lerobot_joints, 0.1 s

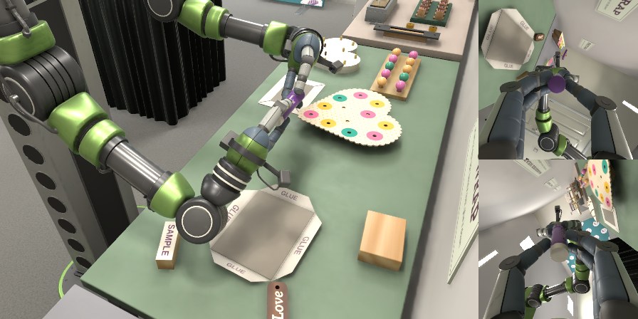R joints 9 4 63 136 -91 89, 513 -72 198, 20 98 10, -34 16 -93, 21, tips 0 -19 146, 12 19 147, -12 19 147. L joints -1 2 81 117 -74 93, 523 -14 206, 13 -96 -25, 32 -20 93, 16, tips 0 16 145, 12 -16 146, -12 -16 146. Torso joints 747. Base. Camera 673 -654 601, -30 70 -65, 93 36 -3
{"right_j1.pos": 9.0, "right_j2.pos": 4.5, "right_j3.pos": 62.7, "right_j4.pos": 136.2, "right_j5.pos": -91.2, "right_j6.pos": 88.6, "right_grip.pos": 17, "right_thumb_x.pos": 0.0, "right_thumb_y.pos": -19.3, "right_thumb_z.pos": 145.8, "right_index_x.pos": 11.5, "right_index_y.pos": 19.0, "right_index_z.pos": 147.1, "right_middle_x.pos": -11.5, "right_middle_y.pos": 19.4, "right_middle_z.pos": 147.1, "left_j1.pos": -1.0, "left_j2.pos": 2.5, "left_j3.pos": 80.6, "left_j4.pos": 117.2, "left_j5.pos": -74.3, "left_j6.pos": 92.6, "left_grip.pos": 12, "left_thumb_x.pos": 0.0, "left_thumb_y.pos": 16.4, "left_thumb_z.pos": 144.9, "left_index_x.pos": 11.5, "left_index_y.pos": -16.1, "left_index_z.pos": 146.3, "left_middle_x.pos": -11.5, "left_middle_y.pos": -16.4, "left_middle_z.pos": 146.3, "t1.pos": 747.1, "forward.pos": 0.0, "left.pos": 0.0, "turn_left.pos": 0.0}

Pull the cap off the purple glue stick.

{"right_j1.pos": 9.0, "right_j2.pos": 4.5, "right_j3.pos": 62.7, "right_j4.pos": 136.2, "right_j5.pos": -91.2, "right_j6.pos": 88.6, "right_grip.pos": 1, "right_thumb_x.pos": 0.0, "right_thumb_y.pos": -12.3, "right_thumb_z.pos": 142.8, "right_index_x.pos": 11.5, "right_index_y.pos": 13.0, "right_index_z.pos": 145.1, "right_middle_x.pos": -11.5, "right_middle_y.pos": 13.4, "right_middle_z.pos": 145.1, "left_j1.pos": -1.0, "left_j2.pos": 2.5, "left_j3.pos": 80.5, "left_j4.pos": 117.2, "left_j5.pos": -74.3, "left_j6.pos": 92.6, "left_grip.pos": 0, "left_thumb_x.pos": 0.0, "left_thumb_y.pos": 1.7, "left_thumb_z.pos": 139.4, "left_index_x.pos": 11.5, "left_index_y.pos": -2.8, "left_index_z.pos": 141.4, "left_middle_x.pos": -11.5, "left_middle_y.pos": -3.0, "left_middle_z.pos": 141.5, "t1.pos": 747.1, "forward.pos": 0.1, "left.pos": 0.0, "turn_left.pos": 0.0}
